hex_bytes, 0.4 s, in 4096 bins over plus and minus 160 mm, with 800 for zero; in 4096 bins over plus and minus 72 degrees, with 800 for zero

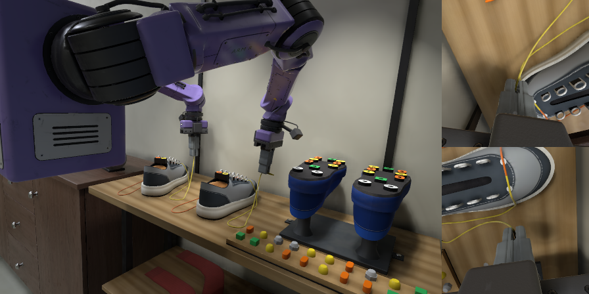R 145 206 817, -8 100 6, 61 0 80, 4. L -92 206 1012, 4 100 -8, -90 0 -43, 4. Base. Camera 1124, 1 17 98, 100 -5 0

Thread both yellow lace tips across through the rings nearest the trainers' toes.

8C27BA7F7740869CEBFFF76288F7D585686E5B8FFE800800800
